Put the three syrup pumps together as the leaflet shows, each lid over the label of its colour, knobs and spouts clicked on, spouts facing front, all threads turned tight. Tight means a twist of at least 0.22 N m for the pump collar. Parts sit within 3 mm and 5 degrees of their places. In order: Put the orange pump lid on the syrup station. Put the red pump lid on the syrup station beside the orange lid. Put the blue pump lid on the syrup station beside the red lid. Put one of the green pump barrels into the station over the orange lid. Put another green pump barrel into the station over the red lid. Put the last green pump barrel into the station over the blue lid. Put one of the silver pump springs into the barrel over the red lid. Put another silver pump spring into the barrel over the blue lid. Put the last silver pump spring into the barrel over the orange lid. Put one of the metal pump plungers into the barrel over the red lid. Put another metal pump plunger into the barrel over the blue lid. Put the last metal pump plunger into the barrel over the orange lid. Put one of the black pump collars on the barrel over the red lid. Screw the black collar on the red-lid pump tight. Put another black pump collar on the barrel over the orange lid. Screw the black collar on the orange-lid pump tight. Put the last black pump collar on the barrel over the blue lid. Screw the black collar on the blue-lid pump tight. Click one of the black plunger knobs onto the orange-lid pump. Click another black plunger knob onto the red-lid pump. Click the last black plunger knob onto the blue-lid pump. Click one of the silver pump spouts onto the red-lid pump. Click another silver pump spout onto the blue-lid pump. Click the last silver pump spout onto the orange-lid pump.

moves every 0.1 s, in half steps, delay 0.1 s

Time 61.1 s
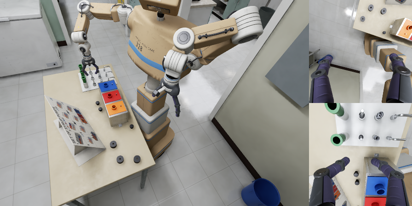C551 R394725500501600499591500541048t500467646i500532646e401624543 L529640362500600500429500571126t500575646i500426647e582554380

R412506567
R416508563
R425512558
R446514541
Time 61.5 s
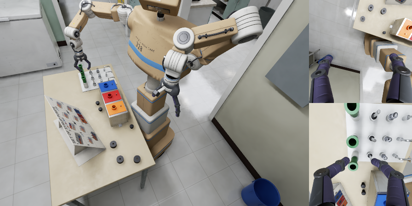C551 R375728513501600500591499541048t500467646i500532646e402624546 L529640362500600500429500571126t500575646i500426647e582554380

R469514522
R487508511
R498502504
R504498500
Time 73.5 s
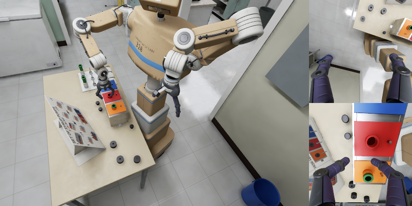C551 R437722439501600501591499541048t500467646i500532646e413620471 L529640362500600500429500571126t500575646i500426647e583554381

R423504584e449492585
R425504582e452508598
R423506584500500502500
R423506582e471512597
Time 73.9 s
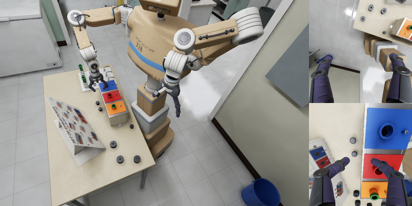C551 R418723458501600501591499541048t500467646i500532646e399619495 L529640362500600500429500571126t500575646i500426647e583554381

R425506582e478512599
R425508584500500500500e485504597
R425508582e493504592
R425506580e499506584
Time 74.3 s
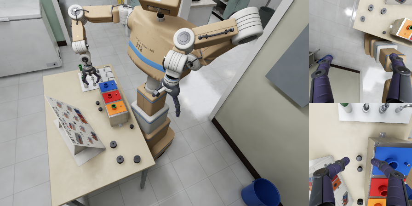C551 R402725474501600500591499541048t500467646i500532646e396620515 L529640362500600500429500571126t500575646i500426647e583554381

R423504582e504504576
R425506580500500502500e506502564
R430510574e509506555
R438512569e508510538
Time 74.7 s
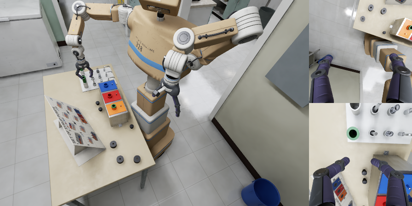C551 R386727491500600500591500541048t500467646i500532646e397621531 L529640362500600500429500571126t500575646i500426647e583554380

R457516550e505514520
R474514529
R491510514
hold
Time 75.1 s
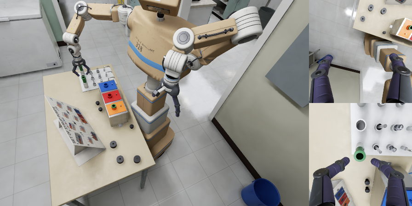C551 R379730498500600500591500541048t500467646i500532646e398623534 L529640362500600500429500571126t500575646i500426647e583554380

hold
hold
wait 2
R504496496
hold
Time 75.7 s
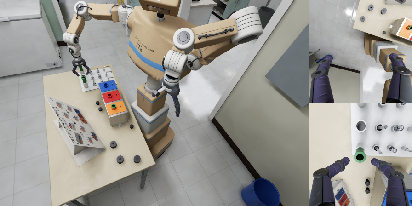C551 R379731498500600500591500541048t500467646i500532646e398623534 L529640362500600500429500571126t500575646i500426647e583554381

R504496498
hold
hold
R502504500
R500514498
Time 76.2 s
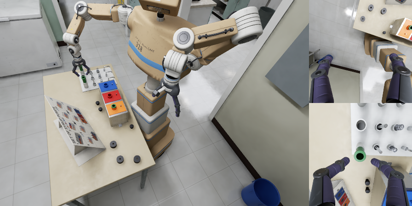C551 R379731498500600500591500541048t500467646i500532646e398623533 L529640362500600500429500571126t500575646i500426647e583554381

R500524498
R502526500t500504500i500495500
R502522502
R502516500t500504500
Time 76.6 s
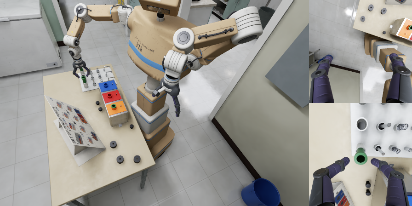C551 R379736498500600500591500541044t500469646i500530646e398627531 L529640362500600500429500571126t500575646i500426647e583554380

Rt500504500i500496500
R504500500t500504500i500496500
Rt500504500i500496500
Rt500504500i500496500
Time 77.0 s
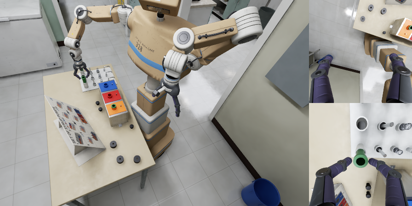C551 R379738498500600500591500541034t500474646i500525646e398627530 L529640362500600500429500571126t500575646i500426647e583554381

Rt500504500i500496500
Rt500501500i500498500
Rt500505498i500491497
Rt500509497i500484495
R502494500t500514495i500478492
R502480500t500522492i500469486
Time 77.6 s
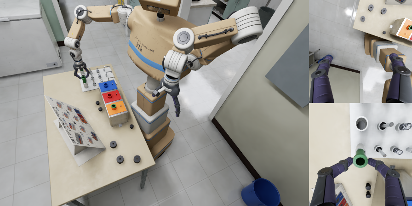C551 R379738498500600500591500541029t500476645i500522646e398627530 L529640362500600500429500571126t500575646i500426647e583554380

R502464500t500524490i500466483
R502446500t500520493i500473489
R504434500t500510497i500486496
R506426500t500504500i500496500
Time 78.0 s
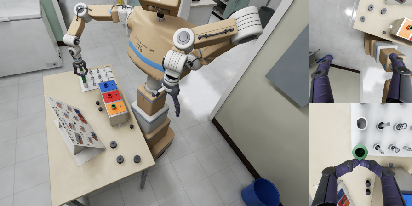C551 R379730498500600500591500541000t500491641i500503639e398622535 L529640362500600500429500571126t500575646i500426647e583554381

R510426495t500507498i500491497
R527434481t500496504i500507506
R527460481t500497504i500506506
Rt500498503i500505505
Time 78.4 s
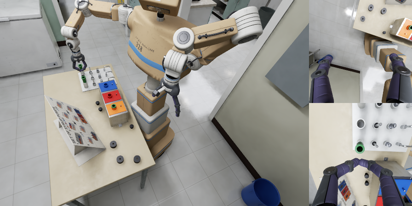C551 R382716495499600500591501541000t500489644i500505643e398617538 L529640362500600500429500571126t500575646i500426647e582554380

R504498498t500502501i500500502
Rt500504500i500496500
R502496502t500504500
Rt500504500i500497500
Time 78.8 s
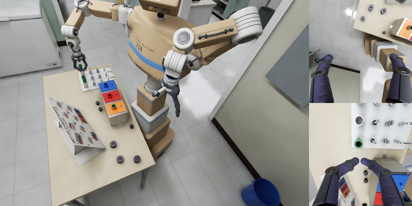C551 R383716495500600500591500541001t500490646i500507646e398617537 L529640362500600500429500571126t500575646i500426647e583554380

Rt500504500
Rt500508496i500488494
R502502500t500516492i500476487
R498514504t500509496i500485493
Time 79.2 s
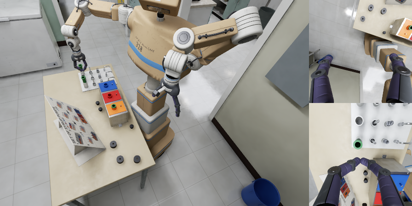C551 R383716495500600500591500541000t500493646i500506647e398617538 L529640362500600500429500571126t500575646i500426647e583554381

R491530510t500504498i500491496
R487550513t500495500i500502499
R485560515t500481501i500519501
R489550511t500474500i500528501
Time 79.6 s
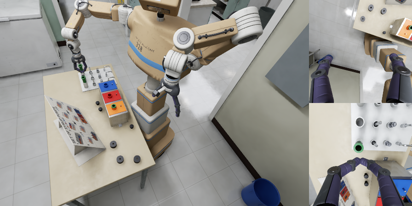C551 R381722496500600500591500541000t500492646i500505646e398620536 L529640362500600500429500571126t500575646i500426647e583554380

R494532506
R500512502
Rt500497500
hold
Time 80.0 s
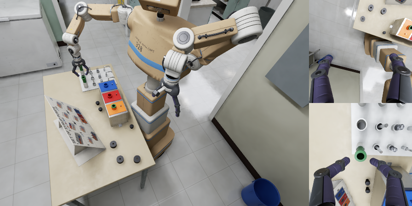C551 R379731498500600500591500541048t500466646i500532647e398624534 L529640362500600500429500571126t500575646i500426647e583554381

Rt500501500i500500499
R502500502
R502508502
R502516502
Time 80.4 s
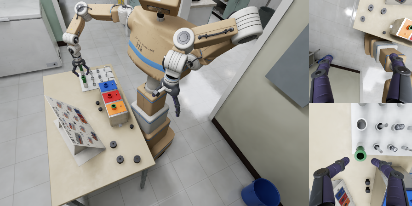C551 R379731498500600500591500541048t500467646i500532647e398624534 L529640362500600500429500571126t500575646i500426647e583554380

R504522500
R502524500t500505500i500495500
R502522502
R502516500t500505500
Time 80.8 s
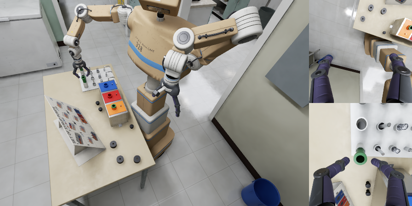C551 R379736498500600500591500541044t500469646i500530646e398627532 L529640362500600500429500571126t500575646i500426647e583554380

Rt500505500i500496500
Rt500505500i500496500
Rt500505500i500496500
Rt500505500i500496500
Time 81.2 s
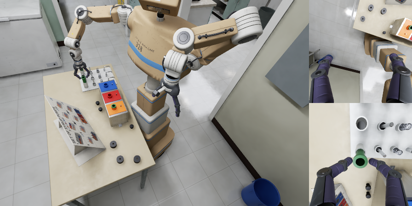C551 R379738498500600500591500541033t500475646i500525646e398628531 L529640362500600500429500571126t500575646i500426647e583554381

Rt500502500i500499500
Rt500503499i500494499
Rt500507497i500487496
Rt500511496i500481494
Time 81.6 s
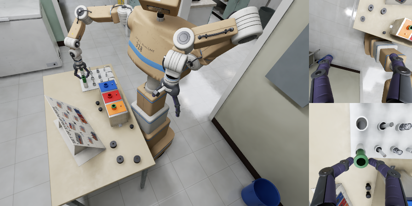C551 R379738498500600500591500541030t500477646i500524647e398628531 L529640362500600500429500571126t500575646i500426647e583554380

R502492500t500516494i500477491
R502478500t500523490i500467484
R502460500t500524489i500466483
R504444502t500525489i500465483
